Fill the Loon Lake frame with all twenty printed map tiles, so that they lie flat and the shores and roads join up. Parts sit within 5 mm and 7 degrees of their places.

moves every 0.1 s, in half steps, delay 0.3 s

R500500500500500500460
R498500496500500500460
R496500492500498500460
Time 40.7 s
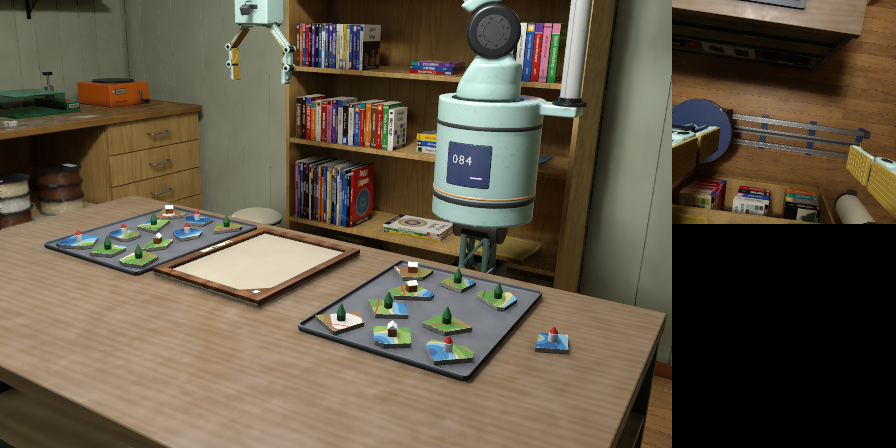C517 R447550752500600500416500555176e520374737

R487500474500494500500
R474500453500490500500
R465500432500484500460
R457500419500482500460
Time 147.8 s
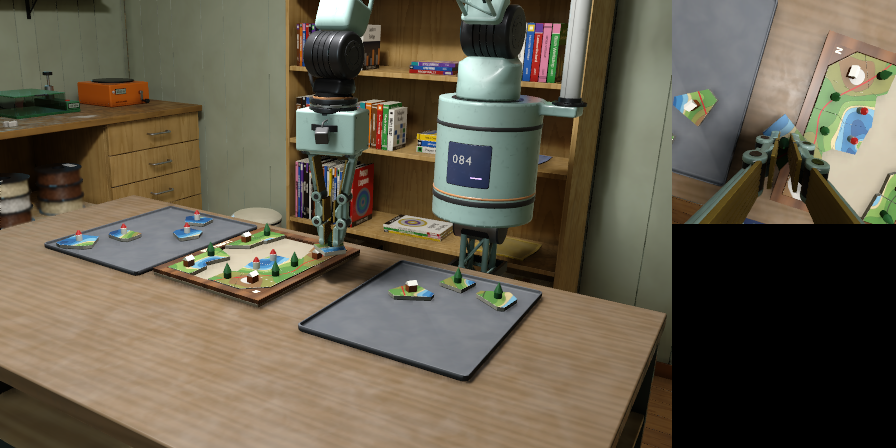C517 R499604567500600498412501547014e532415611

R436520609504584501500
R442530598504576501500
R450536582504564501500
R468532556503542502500
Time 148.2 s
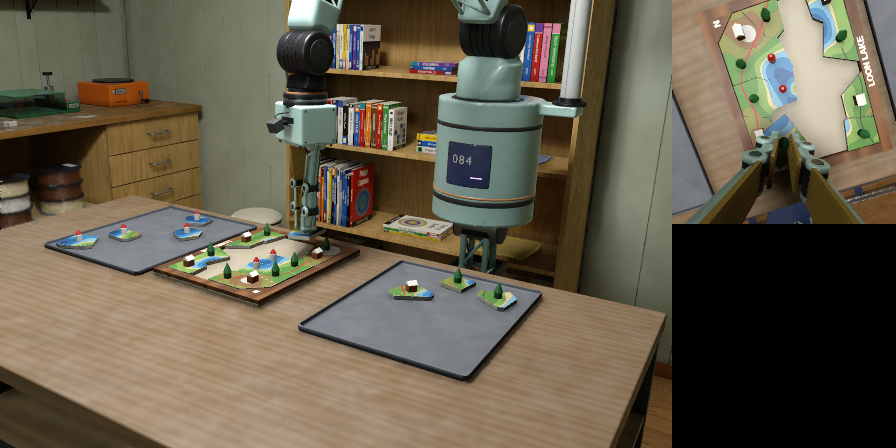C517 R485605591501600498456502590014e519412625

R484524530503522502500
R493512510503508502500
hold
hold
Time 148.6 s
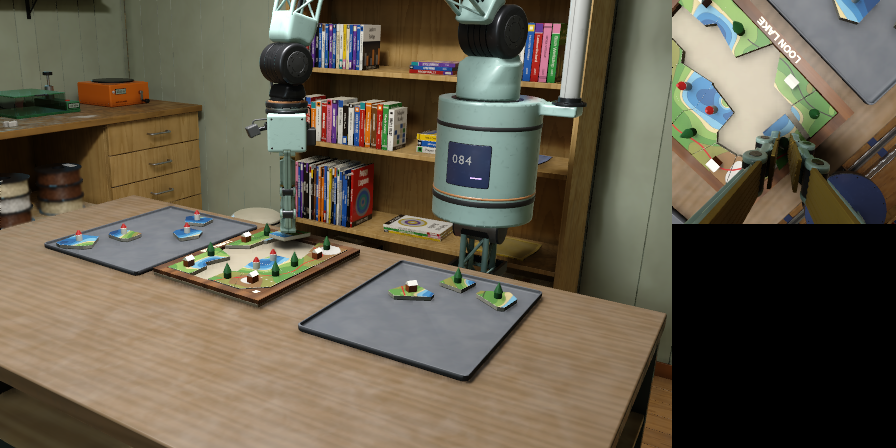C517 R476612606501600499495501600014e507416633

hold
R501504498
R501506498
R499510497
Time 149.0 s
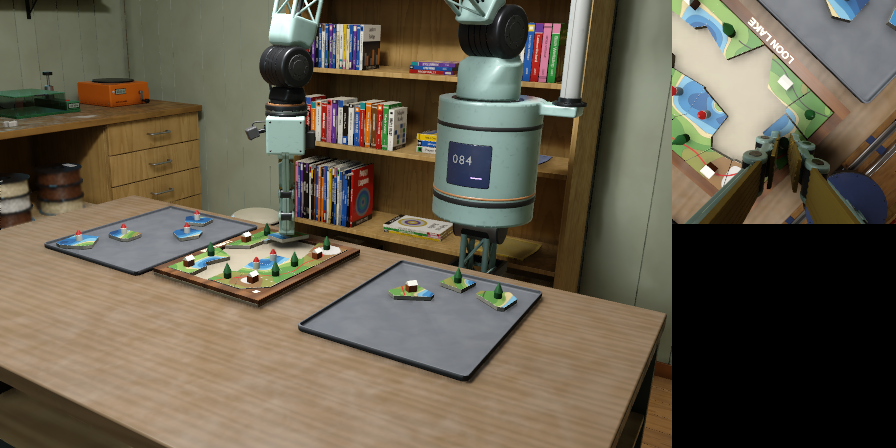C517 R476613607500600500497500600014e506417633

R498514499
R499514502
R499512502
R499506502
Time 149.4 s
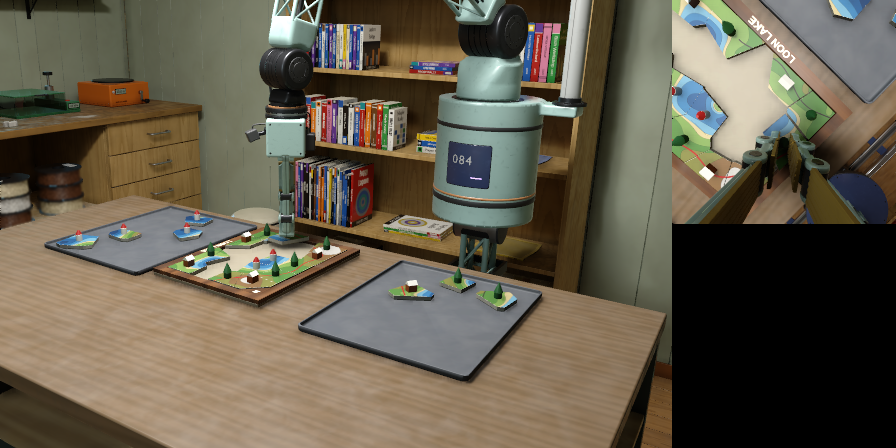C517 R476614606500600500497500600014e506418632

hold
hold
R500500500
hold
hold
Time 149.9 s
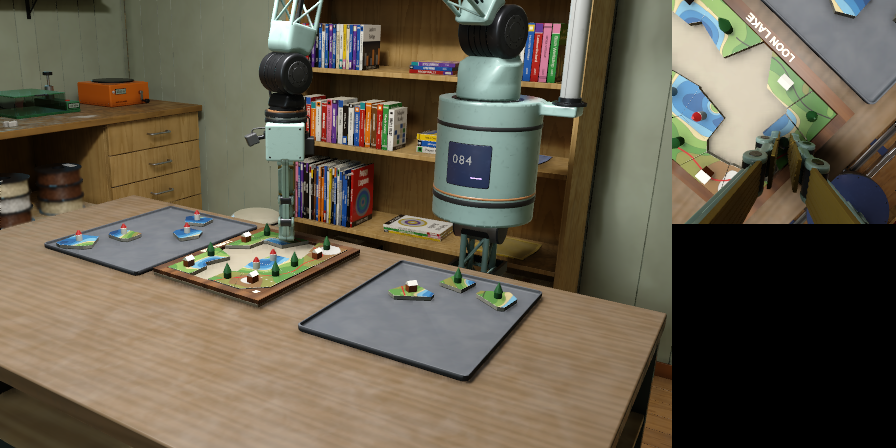C517 R476616607500600500497500600014e505420632

hold
R500500500500500500515
hold
hold
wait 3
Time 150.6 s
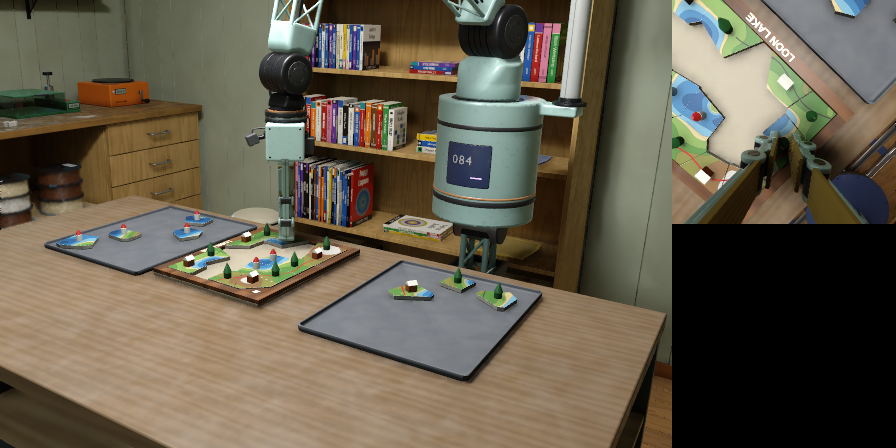C517 R476616607500600500497500600023e505420632

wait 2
R500490500
R500476500500500500506
R501464498
R505460496500496500500
R516470484500486500500
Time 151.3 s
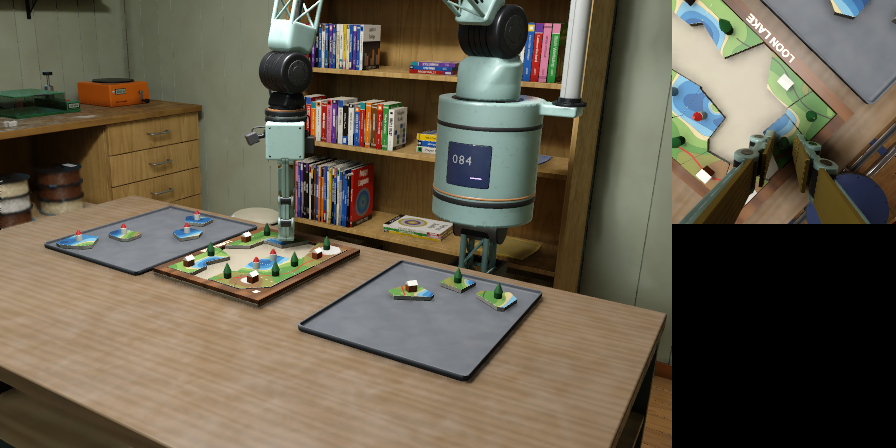C517 R476615607500600500497500600029e505419632

R529482469500474500500
R550496445500456500500
R567500427500442500500
R578500415500434500500
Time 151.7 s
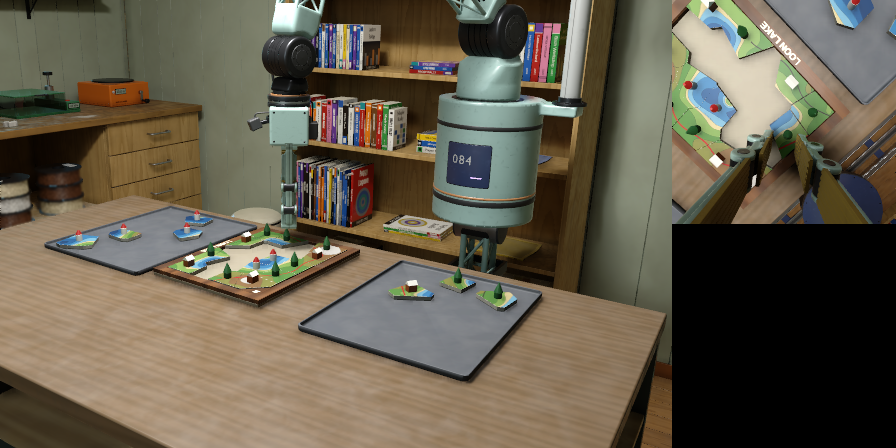C517 R478607605500600499490500600036e509413634

R580502412501430498500
R582500413501428498500
R583500412498428499500
R582500413497430498500
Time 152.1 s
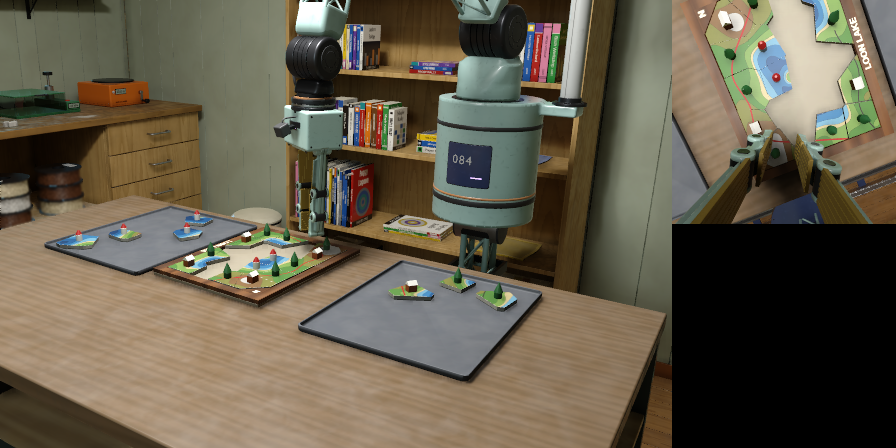C517 R492607589499600500450499586036e520413623

R579500414497430498500
R580500412498430496500
R583502412499430497500
R580502412498430499500
